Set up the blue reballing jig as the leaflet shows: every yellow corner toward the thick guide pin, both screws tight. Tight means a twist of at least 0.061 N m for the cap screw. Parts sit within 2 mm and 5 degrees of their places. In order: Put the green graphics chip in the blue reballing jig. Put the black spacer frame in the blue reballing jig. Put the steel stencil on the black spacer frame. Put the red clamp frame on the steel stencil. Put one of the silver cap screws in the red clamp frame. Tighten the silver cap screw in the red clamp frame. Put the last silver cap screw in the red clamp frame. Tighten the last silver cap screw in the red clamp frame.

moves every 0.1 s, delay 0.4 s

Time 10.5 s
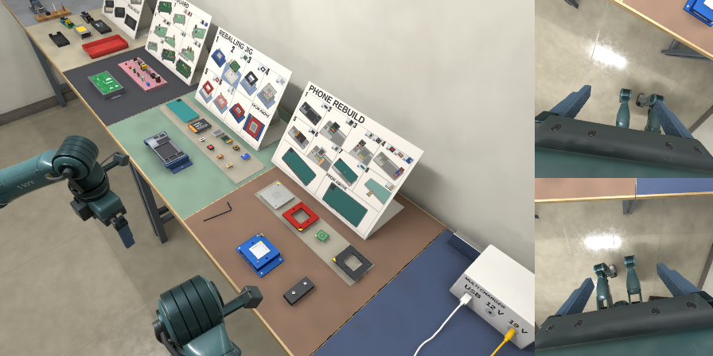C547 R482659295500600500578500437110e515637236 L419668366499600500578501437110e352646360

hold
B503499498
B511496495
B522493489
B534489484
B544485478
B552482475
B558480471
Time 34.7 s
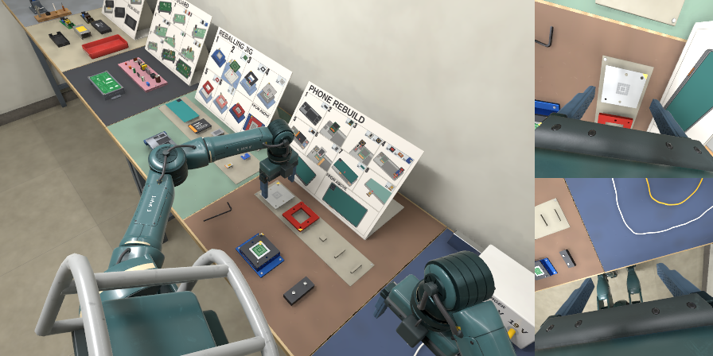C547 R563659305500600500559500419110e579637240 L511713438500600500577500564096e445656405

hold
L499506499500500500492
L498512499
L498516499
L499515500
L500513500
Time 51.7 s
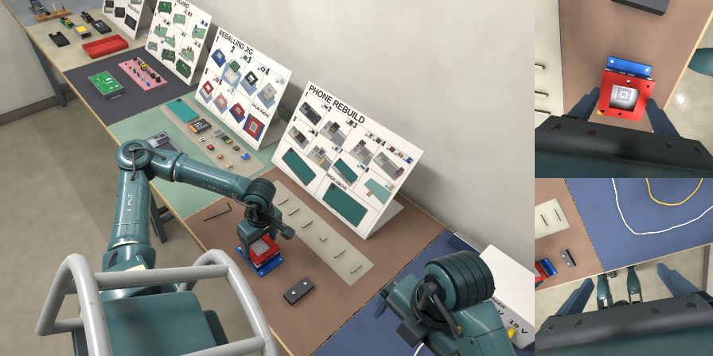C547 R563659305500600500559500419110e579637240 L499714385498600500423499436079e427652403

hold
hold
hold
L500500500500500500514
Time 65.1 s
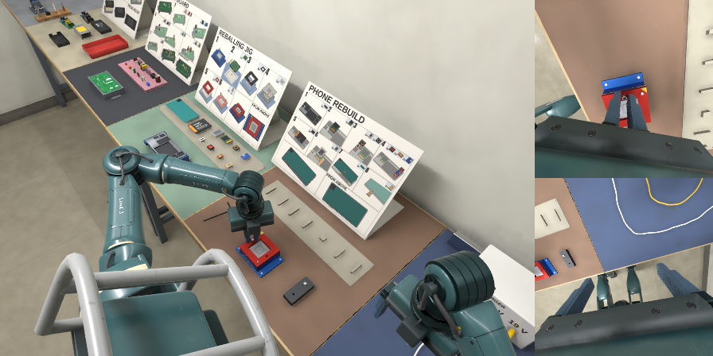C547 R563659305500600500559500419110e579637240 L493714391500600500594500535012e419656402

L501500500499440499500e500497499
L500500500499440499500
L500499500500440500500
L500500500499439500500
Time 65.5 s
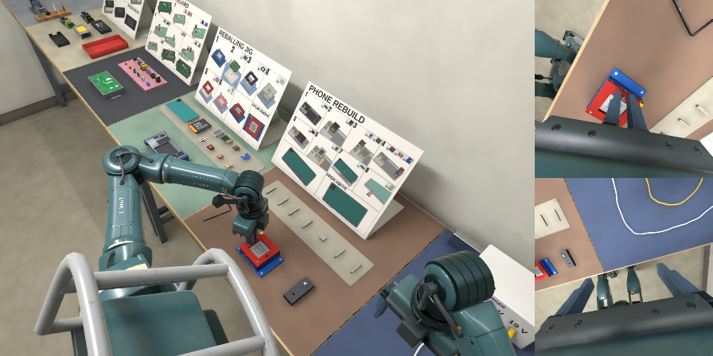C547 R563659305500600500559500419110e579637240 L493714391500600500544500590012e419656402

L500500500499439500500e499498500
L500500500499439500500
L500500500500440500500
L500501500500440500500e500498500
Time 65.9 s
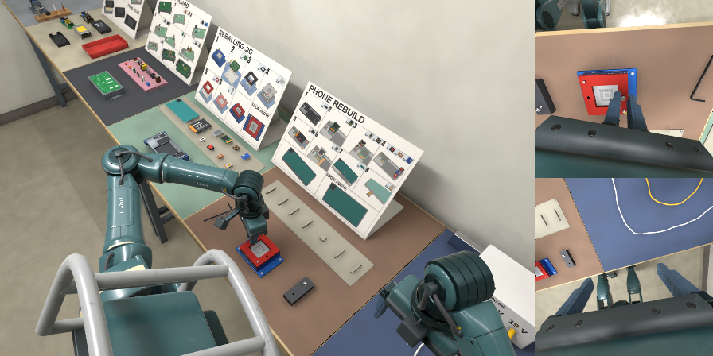C547 R563659305500600500559500419110e579637240 L493713391500600500450500586012e419655402

L500500500499440500500
L500499500499444500500
L500500500500463500500
L500500500500485500488
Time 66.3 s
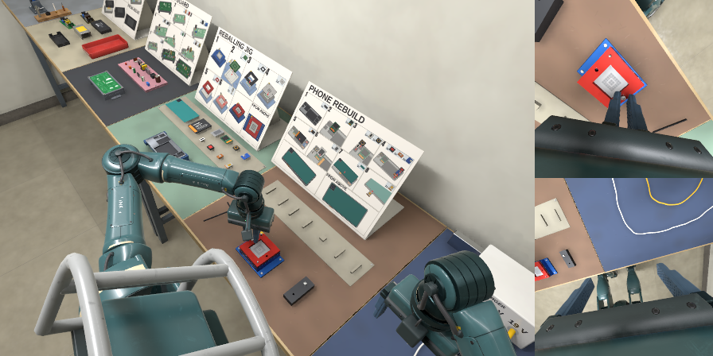C547 R563659305500600500559500419110e579637240 L493714391500600500401500517012e419655402

hold
L500500500
hold
L499500499500505500500
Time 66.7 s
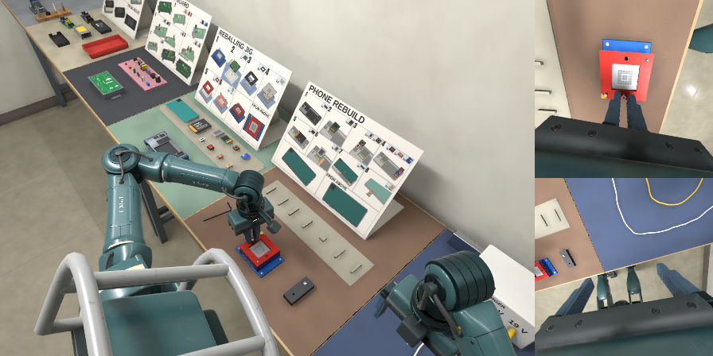C547 R563659305500600500559500419110e579637240 L493714391500600500416500446012e419654402

L499500499500525500500e500498499
L499501499500546501500
L499501499501558501500
L499500500501561501500
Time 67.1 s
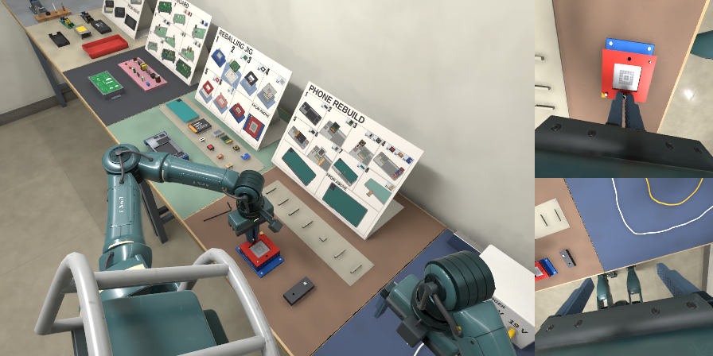C547 R563659305500600500559500419110e579637240 L493713391500600500417500444006e419654402

L499500500500562500500e498501500
L499500500500561501500
L499500500501561500500
L499500500501561501500e501499500
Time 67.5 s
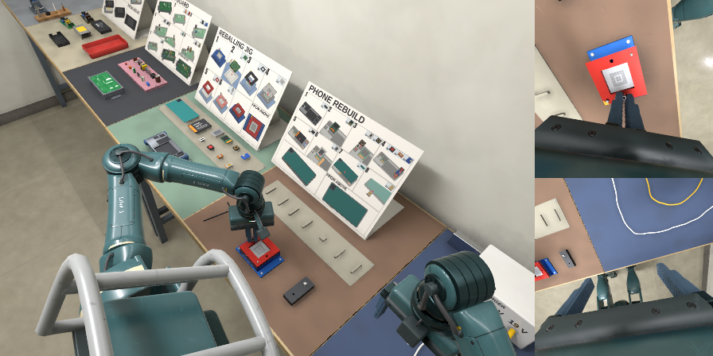C547 R563659305500600500559500419110e579637240 L494714391500600500400500495006e420654402

L499500500501561501500
L499500500501561501500
L499500500500561500500
L499500500500561500500e498501500
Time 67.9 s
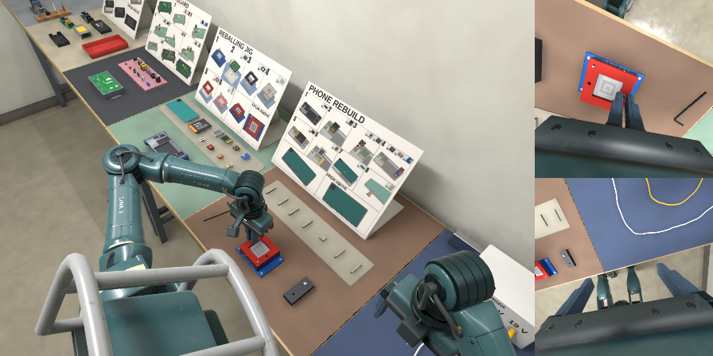C547 R563659305500600500559500419110e579637240 L494714391500600500432500574006e419655402

L499500500500561500500
L499500500501561501500
L499500500501561501500e500500500
L499501499501561501500
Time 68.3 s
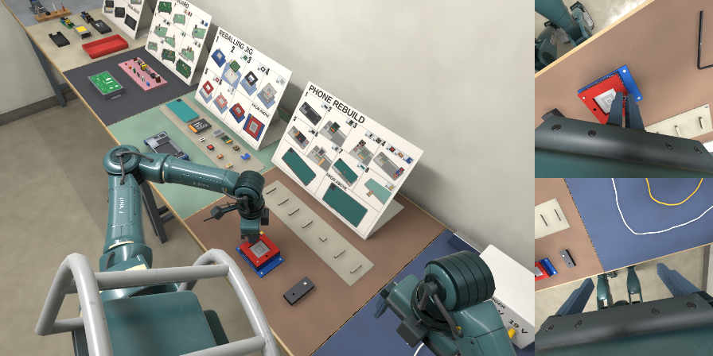C547 R563659305500600500559500419110e579637240 L493714391500600500502500600006e419655402

L499501499500560500500
L499500499500560501500e500499500
L499500499500560501500
L499500499501561501500
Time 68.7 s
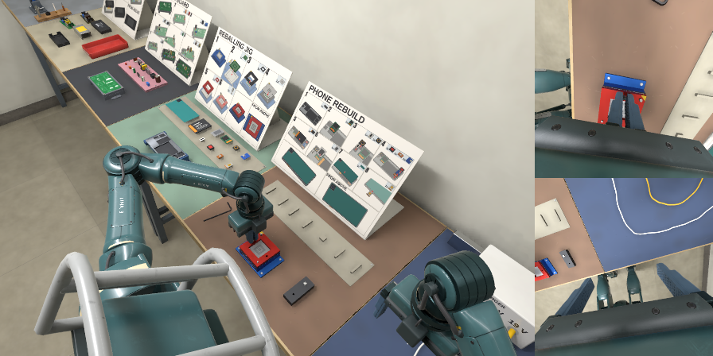C547 R563659305500600500559500419110e579637240 L493714391500600500585500553006e419656402

L499500499500561501500
L499500500500561501500e500498500
L499500500501560500500
L499500500501556500500
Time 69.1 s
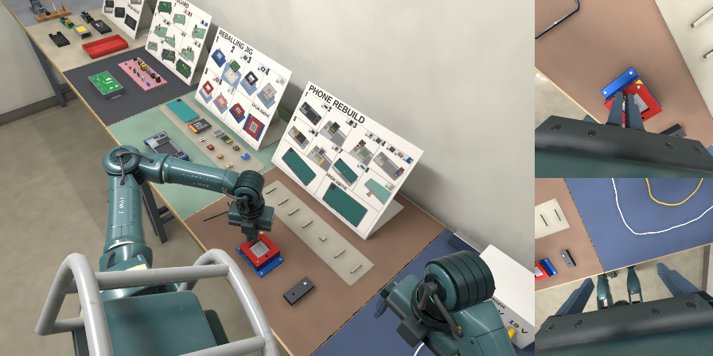C547 R563659305500600500559500419110e579637240 L494714391500600500595500470006e419656402

L500500500501536500500
L500500500500515501500
L500500500500503500500
hold
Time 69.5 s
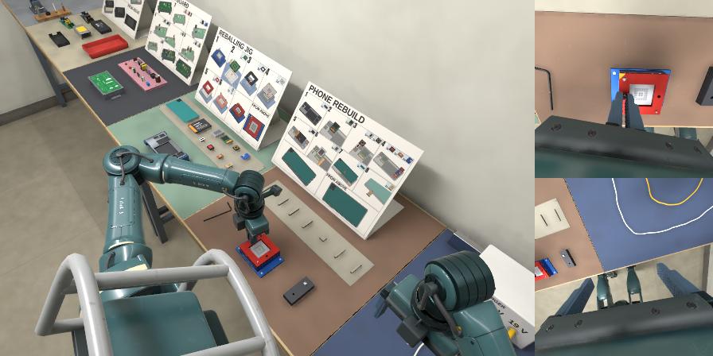C547 R563659305500600500559500419110e579637240 L493714391500600500538500408006e419656402

L500500500500500500514
L500500500500500500506
hold
hold
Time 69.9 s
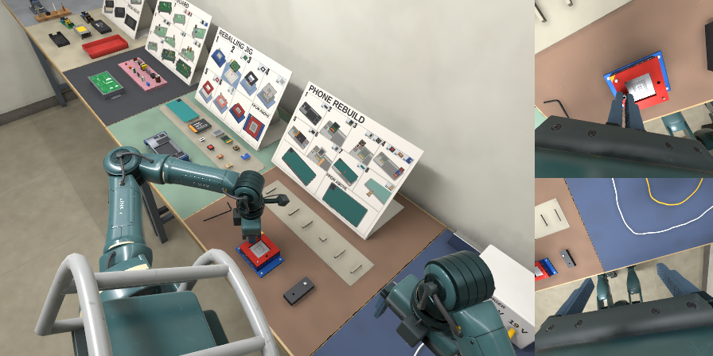C547 R563659305500600500559500419110e579637240 L493714391500600500506500400006e420656402

L500500500500496500500
L500500500500475500500
L500500500499453500500
L500500500499442500500e499498500
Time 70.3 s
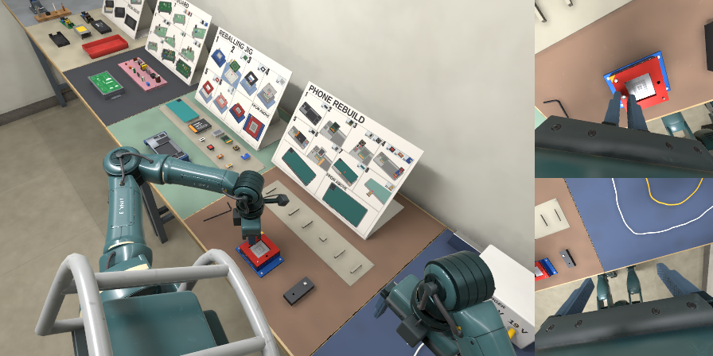C547 R563659305500600500559500419110e579637240 L493714391500600500506500400013e419657402

L500500500499440500500
L500500500500440500500
L500500500500440500500e499499500
L500500500499439500500
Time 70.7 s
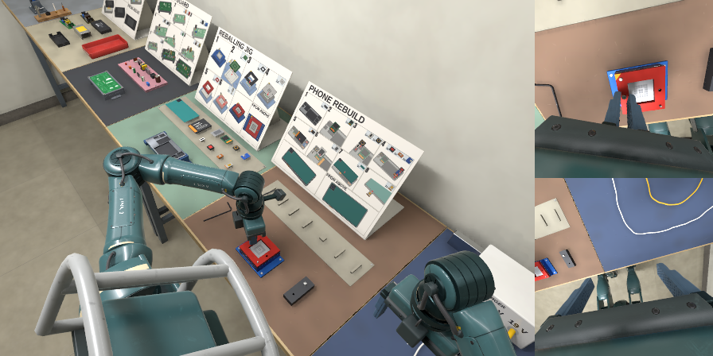C547 R563659305500600500559500419110e579637240 L493714391500600500539500408012e419657402

L500500500499439500500
L500500500499439500500e499498500
L500500500500440500500
L500500500500440499500
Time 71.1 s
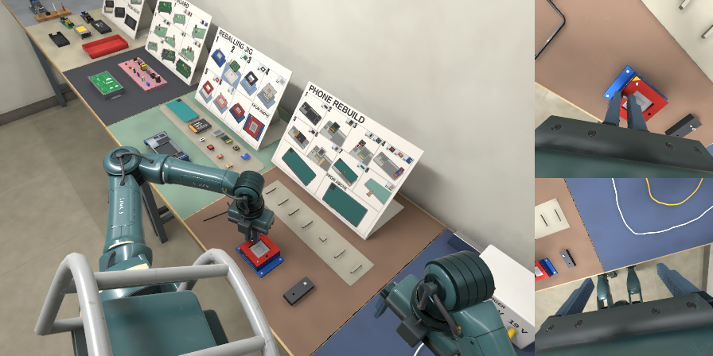C547 R563659305500600500559500419110e579637240 L493714391500600500595500470012e419656402

L500501500500439499500e499498499
L500500500499439500500
L501499500499440500500
L500500500499440500500
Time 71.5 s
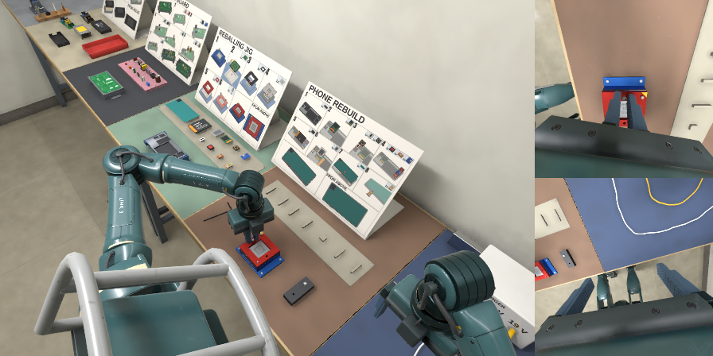C547 R563659305500600500559500419110e579637240 L493714391500600500589500545012e420656402

L500500500500440500500e500497500
L500500500500439500500
L500500500500439500500
L500500500499440500500
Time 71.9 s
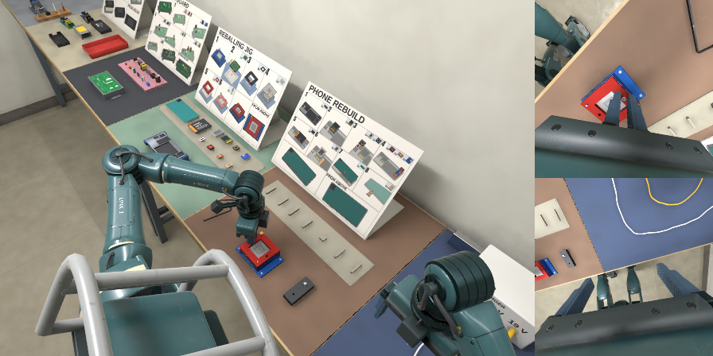C547 R563659305500600500559500419110e579637240 L493714391500600500523500597012e419655402

L500500500499440500500e499498500
L500500500500439500500
L500500500500439500500
L500500500500440500500e499499500
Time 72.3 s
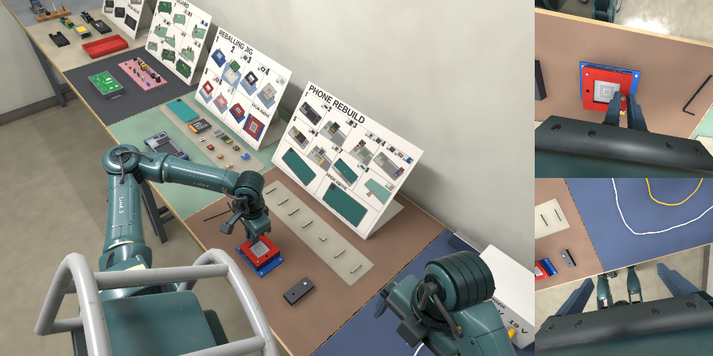C547 R563659305500600500559500419110e579637240 L493714391500600500441500580012e420655402

L500500500499444499500
L500500500500464500500
L500500500500485500488
L500500500
